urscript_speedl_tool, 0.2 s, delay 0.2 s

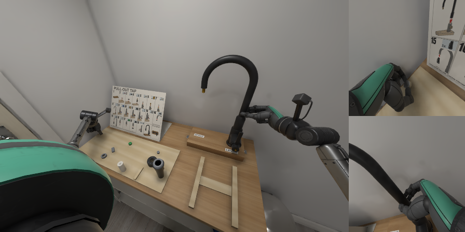R 294 306 418, -68 40 61, 66 -1 75, 19, tips 22 31 123, 22 66 125, 5 64 125, -10 43 56, -22 42 51. L -532 526 564, 0 100 0, 79 0 -62, 8, tips 18 -31 106, 18 -62 108, 6 -45 62, -10 -43 56, -22 -42 51. Base. Head 32 31. Camera 1340, -3 59 81, 100 5 0

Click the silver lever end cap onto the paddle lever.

speedl(in_tool([0.000, 0.000, 0.000, 0.00, 0.00, 0.00]), a=5) # right
rq_move(244) # right
set_thumb([0.000, 0.000, 0.000]) # right
set_index([0.000, 0.000, 0.000]) # right
set_middle([0.000, 0.000, 0.000]) # right
set_ring([0.000, 0.000, 0.000]) # right
set_little([0.000, 0.000, 0.000]) # right
speedl(in_tool([0.051, 0.103, -0.053, 0.06, -0.29, 0.46]), a=5) # left
rq_move(255) # left
set_thumb([0.000, -0.016, -0.006]) # left
set_index([0.005, 0.016, -0.009]) # left
set_middle([0.000, 0.000, 0.000]) # left
set_ring([0.001, 0.001, 0.006]) # left
set_little([0.000, 0.000, 0.000]) # left
set_base([0.000, 0.000, 0.00])
set_head([0.00, 0.00])
